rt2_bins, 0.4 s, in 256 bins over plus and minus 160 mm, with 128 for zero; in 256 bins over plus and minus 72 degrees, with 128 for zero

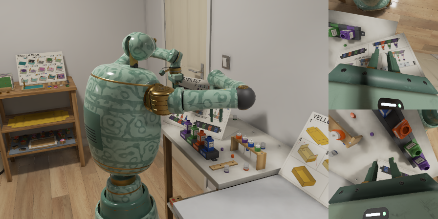R 436 -197 135, 2 1 -100, -74 67 0, 32. L 422 111 202, 0 -1 -100, 32 95 -1, 24. Base. Camera -589 -1201 691, 55 77 -33, 81 -59 -3

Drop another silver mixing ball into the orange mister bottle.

0 188 98 120 135 122 107 181 128 128 128 128 128 128 200 128 128 128
